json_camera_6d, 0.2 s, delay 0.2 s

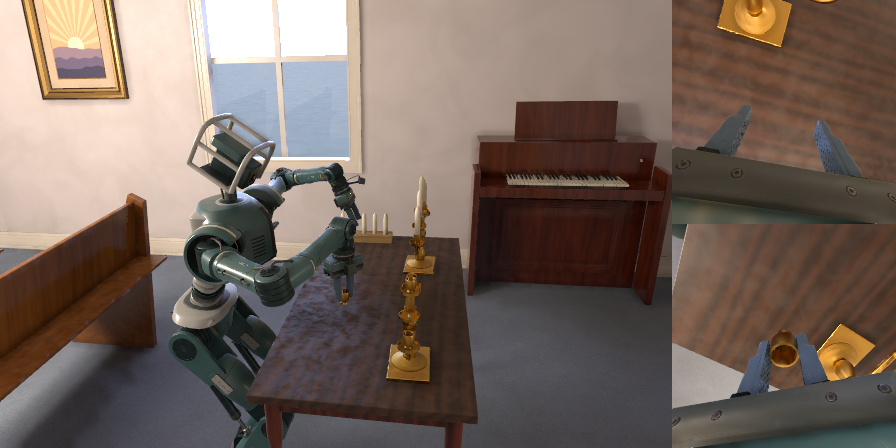R 24 208 1567, 3 94 34, 83 -21 52, 29. L 81 -16 2066, 44 87 23, -18 34 -92, 73. Base. Camera 930, -3 -94 -34
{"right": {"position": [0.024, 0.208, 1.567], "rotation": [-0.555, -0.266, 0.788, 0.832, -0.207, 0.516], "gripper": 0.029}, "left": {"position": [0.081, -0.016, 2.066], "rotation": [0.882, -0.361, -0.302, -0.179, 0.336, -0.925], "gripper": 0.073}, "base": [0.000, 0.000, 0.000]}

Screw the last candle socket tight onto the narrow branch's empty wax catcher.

{"right": {"position": [0.074, 0.186, 1.488], "rotation": [-0.713, -0.212, 0.668, 0.701, -0.250, 0.668], "gripper": 0.000}, "left": {"position": [0.081, -0.016, 2.066], "rotation": [0.882, -0.361, -0.302, -0.179, 0.336, -0.925], "gripper": 0.073}, "base": [0.000, 0.000, 0.000]}
